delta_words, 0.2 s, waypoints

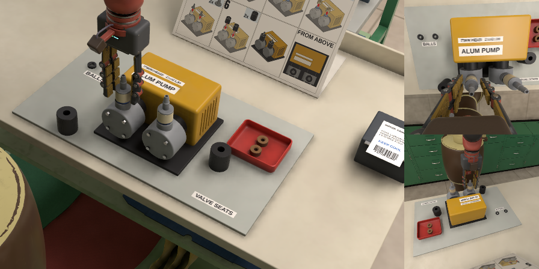R -80 931 1018, 0 100 -1, 86 -1 -51, 46. Camera 1880, 6 72 69, 100 -9 0

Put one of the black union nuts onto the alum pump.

R up 8 tipaway 0
